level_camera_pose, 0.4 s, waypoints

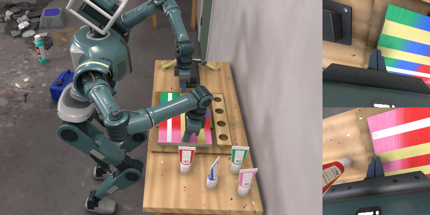R 103 902 891, -21 98 0, 3 1 100, 0. L 110 903 1210, 1 100 0, -3 0 -100, 0. Base. Camera 957, 1 64 77, 100 -1 0
R526725473479598500503501600000 L528726552501600500497500400000 B500500500

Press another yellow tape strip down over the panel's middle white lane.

R526726473479598500503501600015 L528726552501600500497500400015
